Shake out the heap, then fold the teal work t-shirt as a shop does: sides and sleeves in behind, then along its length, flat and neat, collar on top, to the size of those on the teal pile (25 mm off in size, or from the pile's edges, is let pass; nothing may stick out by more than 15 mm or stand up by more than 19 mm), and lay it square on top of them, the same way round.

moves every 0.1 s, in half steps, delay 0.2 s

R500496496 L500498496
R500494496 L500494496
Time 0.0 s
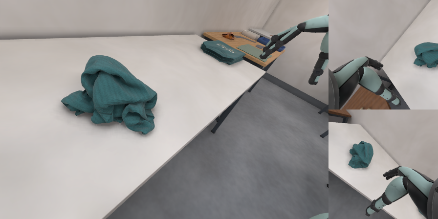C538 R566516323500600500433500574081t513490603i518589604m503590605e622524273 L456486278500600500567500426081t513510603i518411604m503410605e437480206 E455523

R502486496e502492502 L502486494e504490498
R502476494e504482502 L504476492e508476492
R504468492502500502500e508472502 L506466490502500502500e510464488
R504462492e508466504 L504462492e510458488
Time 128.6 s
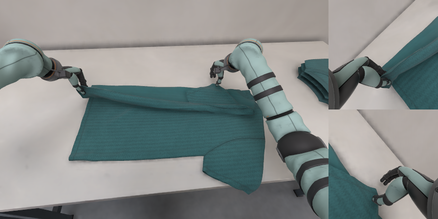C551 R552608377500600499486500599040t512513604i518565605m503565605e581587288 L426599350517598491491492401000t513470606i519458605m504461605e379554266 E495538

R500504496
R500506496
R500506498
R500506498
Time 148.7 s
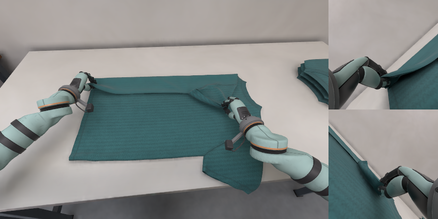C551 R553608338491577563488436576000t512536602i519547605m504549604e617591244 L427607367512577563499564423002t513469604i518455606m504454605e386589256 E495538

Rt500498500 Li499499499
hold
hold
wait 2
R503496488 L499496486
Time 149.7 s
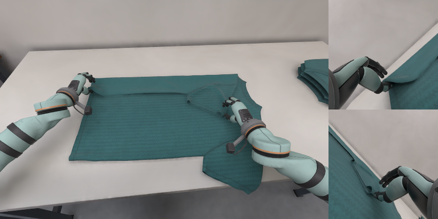C551 R554608334491577563488436576023t513522605i517557605m504557605e618591240 L426607362512577563499564423023t513478604i517443605m503443605e384590252 E495538

R509476474486500499500t500498500i500502500m500502500 L488484453482496501500i500497500m500497500
R509462480482500497500t500494500i500506500m500507500 L490474455478496505500t500507500i500493500m500493500
R511452481480500497500t500494500i500506500 L492466458476498505500
R511450481480500497500 L496462458476498505500
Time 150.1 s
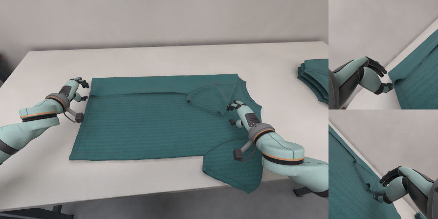C551 R556603328491582557488443581029t513519605i517560605m504560605e623582240 L423604352508583555500556417030t513482604i517439605m503439605e376582247 E495538

R509454480478500495500 L502462458478496505500
R509456482478500495500 L506462462480496503500
R509458482478500495500 L510460464480498503500
R509458482478502495500e507450514 L514456465480498503500
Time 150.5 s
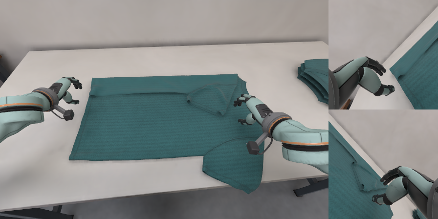C551 R557595324493589544487455588039t512513605i517566605m504565605e627571244 L423598343504590543500543410040t513487604i517435605m503434605e372573247 E495538

R509460484480500497500e501456510 L516454465480496503500
R507468486482500497500e501454510 L515460473484498503500
R505474490486500497500 L513470483488500501500
R502486494 L507482490
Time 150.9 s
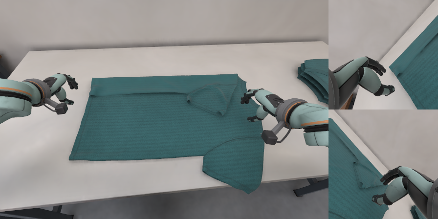C551 R559586320496596529486471595040t512513605i517566605m504566605e629555247 L425589335500596529501529404040t513487604i517434605m503434605e370562250 E495538

L502492496498498500500
hold
hold
R500494498 L500496498
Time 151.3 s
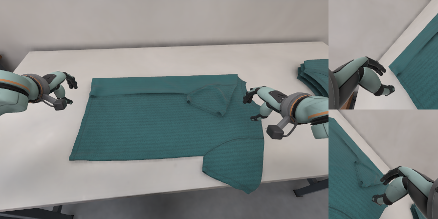C551 R560585319496597526486474596040t512513605i517566605m504566605e629552247 L426587334500597526502526404040t513487604i517434605m503434605e370560251 E495538

R500484496e500484500 L500484496e502490500
R500468496502500500500e500466498 L500468496e504478498
R502454494e498454496 L500452496e508472496
R502446494e498450496 L500444496502500500500e510468495
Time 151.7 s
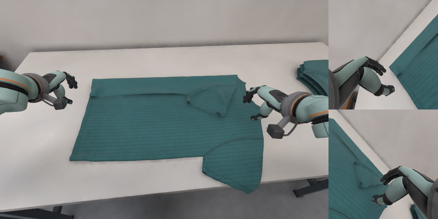C550 R559584320496596526486473595040t512513605i517566605m504566605e629550248 L426587335500597526502526404040t513487604i517434605m503434605e370560252 E495538

R502446496e496454498 L500446496e510464495
R500456498e496468500 L500456498e510468497
R500462500e496476500 L500462500e510470497
R500462500e496474500 L500462500e510470497
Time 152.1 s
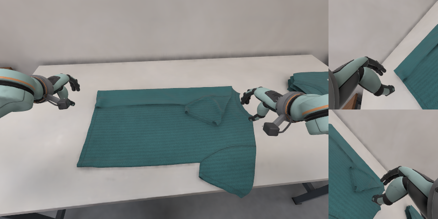C547 R559585327496596527486473595040t512513605i517566605m504566605e628551254 L426587341500596527502527404040t513487604i517434605m503434605e372564257 E495538

R500464498e496476500 L500466498e510472497
R500466498e496476500 L500466498e510472497
R500464498e496474500 L498466500498500500500e510472497
R500472498e496480500 L500474500e512478497
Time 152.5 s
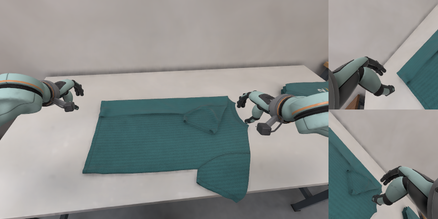C545 R558587332496596526486473595040t512513605i517566605m504566605e627555258 L425589346500596527502527404040t513487604i517434605m503434605e373567260 E495538

R500488500498500500500e496490502 Le510492497
R500498500 L500500498
hold
hold
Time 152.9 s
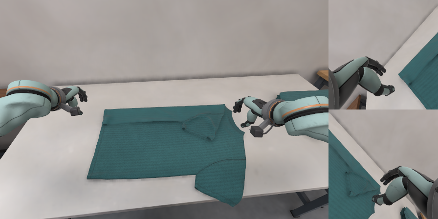C543 R558591336496597525486474596040t512513605i517566605m504566605e626559261 L425594350500597526502526403040t513487604i517434605m503434605e374571263 E495538

hold
R502516492504498500500 L503502488498502500500t500502500i500498500m500499500
R505544488508494500500 L505514478t500503500m500498500
R505568482512490503500 L508528468496504502500i500498500
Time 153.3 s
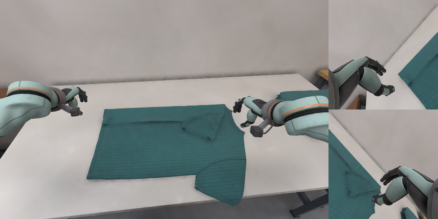C544 R558593335496596526485473595040t512513605i517566605m504566605e627559260 L425594349500597525501525403041t513487604i517434605m503434605e374571262 E495538

R506582472514488505500 L510536460492506502500
R506580464516486505500 L510540455492506500500
R504572456516486503500 L511540451492504500500
R503562450518490505500 L511540447492504500500
